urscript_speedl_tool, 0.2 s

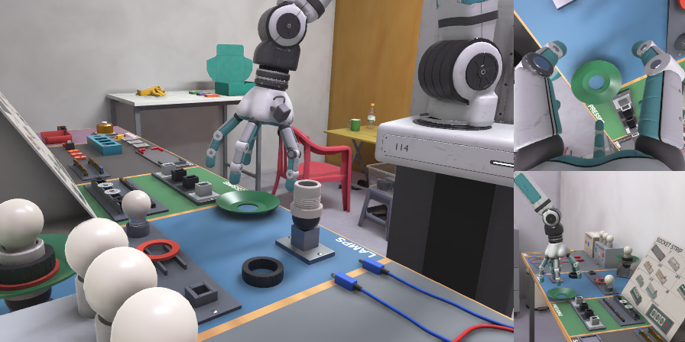R 0 202 718, -17 99 -4, -74 -9 67, 148, tips 0 -82 147, 78 -25 147, 48 67 147, -48 66 147, -78 -26 147. Camera 289, 0 28 96, 100 -2 0

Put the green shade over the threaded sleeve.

speedl(in_tool([-0.036, 0.053, 0.071, 0.23, -0.32, -0.55]), a=5)
rq_move(16)
set_thumb([0.000, 0.000, 0.000])
set_index([0.000, 0.000, 0.000])
set_middle([0.000, 0.000, 0.000])
set_ring([0.000, 0.000, 0.000])
set_little([0.000, 0.000, 0.000])
